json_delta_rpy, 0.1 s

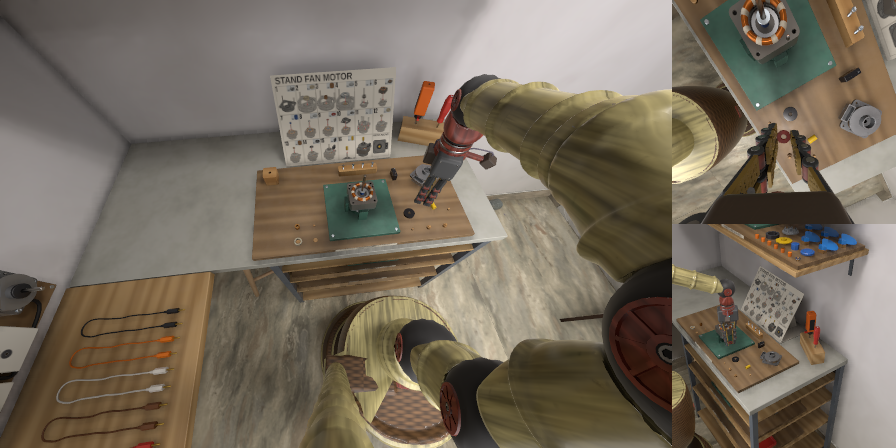R 422 -47 155, 0 -1 -100, 95 -31 0, 20. Camera 38 193 677, 47 2 -88, 3 -100 0

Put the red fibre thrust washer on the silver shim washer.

{"arm": {"position": {"x": 4.4, "y": 20.7, "z": 10.2}, "grip": 0.13}}
